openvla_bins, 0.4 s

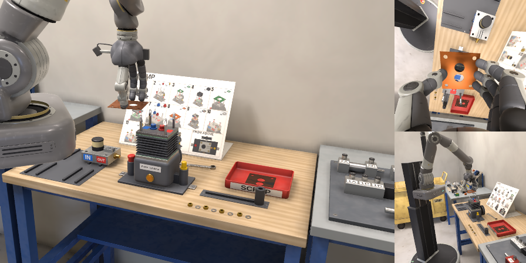R -211 -104 1217, -4 94 35, 13 -34 93, 61, tips 0 -42 175, 30 42 178, 0 42 178, -30 42 178. Base. Camera 1354, 4 -94 -33

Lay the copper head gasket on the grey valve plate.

188 119 108 126 156 137 77 128 128 128 128 128 128 128 128 128 128 128 128 128 128 128
